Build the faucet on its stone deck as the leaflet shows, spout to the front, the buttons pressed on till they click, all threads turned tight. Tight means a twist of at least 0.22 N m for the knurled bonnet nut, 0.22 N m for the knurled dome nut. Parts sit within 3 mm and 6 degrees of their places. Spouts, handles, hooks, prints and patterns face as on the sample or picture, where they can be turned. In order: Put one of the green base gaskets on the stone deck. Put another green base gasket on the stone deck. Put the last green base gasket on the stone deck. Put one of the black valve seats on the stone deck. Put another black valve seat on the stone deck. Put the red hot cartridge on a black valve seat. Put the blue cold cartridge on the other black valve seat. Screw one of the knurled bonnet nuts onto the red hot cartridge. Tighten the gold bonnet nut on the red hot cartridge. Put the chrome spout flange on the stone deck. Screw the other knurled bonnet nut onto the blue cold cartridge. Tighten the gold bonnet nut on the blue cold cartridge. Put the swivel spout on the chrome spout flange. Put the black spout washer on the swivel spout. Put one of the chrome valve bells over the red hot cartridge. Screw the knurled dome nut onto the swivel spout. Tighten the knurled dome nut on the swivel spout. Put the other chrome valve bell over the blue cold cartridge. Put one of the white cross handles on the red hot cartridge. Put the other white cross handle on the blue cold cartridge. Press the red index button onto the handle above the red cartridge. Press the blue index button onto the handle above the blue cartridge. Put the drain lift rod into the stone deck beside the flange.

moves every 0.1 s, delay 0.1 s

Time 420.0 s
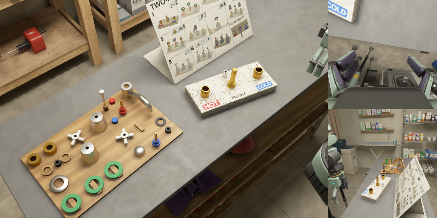C552 R631704460500600500566500575120e685671393

hold
B502502500
B508509500
B516517500
B524526500
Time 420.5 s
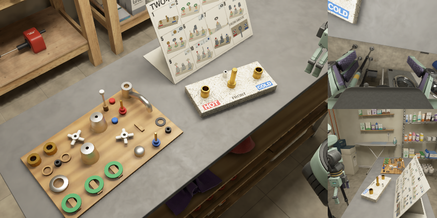C552 R628704460499600500566500575120e683671393

B529531500
B534536500
B536538500
B535538500
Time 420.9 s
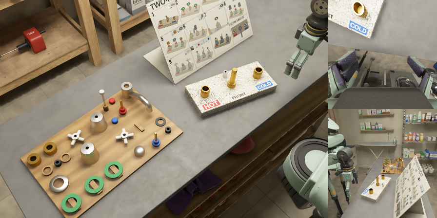C552 R609704458500600500566500575120e666671391

B532534500
B528530500
B522523500
B515516500
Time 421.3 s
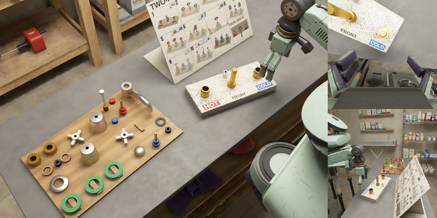C552 R590704456500600500566500575120e646670389

B506507500
hold
hold
hold
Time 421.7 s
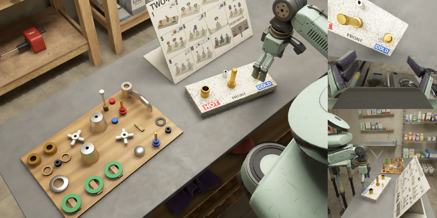C552 R586704455500600500566500575120e640670388

hold
hold
hold
R494493496500501500500
R486486491500502500500
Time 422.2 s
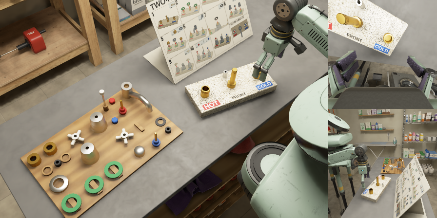C552 R585703455500600500566500575120e640670388

R474484482500505500500
R463486475500508500460e493495509
R458489472500509500460e491499515
R455491470499509500460e489500519
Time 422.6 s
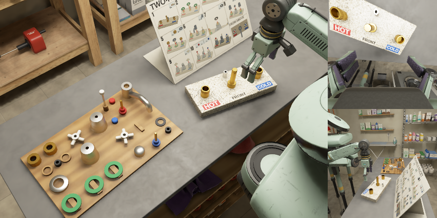C552 R574697447500600501572500569119e638667389

R454493469499510500460e486495518
R453495469500510501463e483496522
R454496469500510501500e481497524
R453496468499510501500e476498528
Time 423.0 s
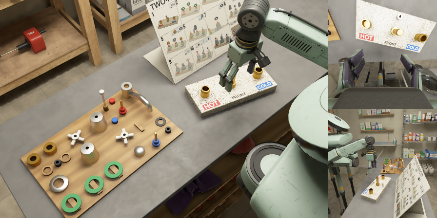C552 R554694434500600501581499558089e632666397

R455498470499510500500e473497529
R455499470499509500500e468496530
R453499468499510501500e463496531
R453499468500510501500e458499532
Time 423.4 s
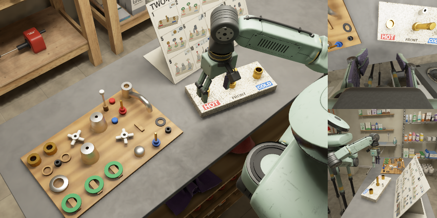C552 R535694421501600500589499546074e621664409

R453500469500510501500e454499531
R454500470499510501500e453493524
R454501470499510501500e451490519
R453502469500510500500e448488515
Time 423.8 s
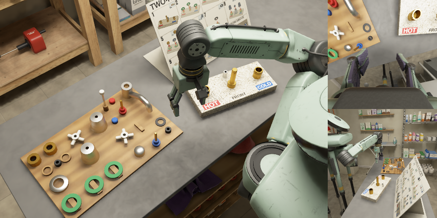C552 R513693406500600500595500531074e596660423

R453503469500510501500e446492513
R454503469500510501500e445494510
R453503469500510501500e441499509
R454504470500510501500e439504507
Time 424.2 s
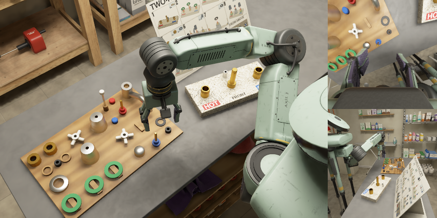C552 R495694394501600501598499518074e578657427

R454505470499510501500e439506503
R453506470499510501500e438508499
R453507470500510501500e442503492
R454508469500510501500e444505489
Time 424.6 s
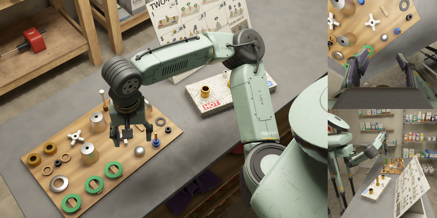C552 R476697381501600500600499504074e552659428

R455510470500510501500e446507486
R454513471500510501500
R456516473500510501500
R461519475500509501500
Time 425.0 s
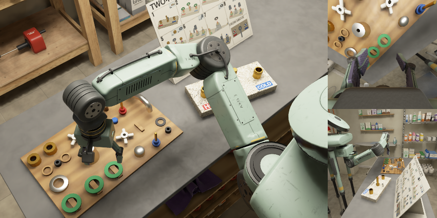C552 R457701368501600500599499489074e529660422

R472520483500506501500
R484518492500503501500
R493512498
R498504500500501501500
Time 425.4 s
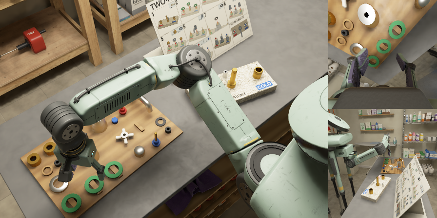C552 R447709361501600500598499481074e517662416

hold
hold
hold
hold
R501508501
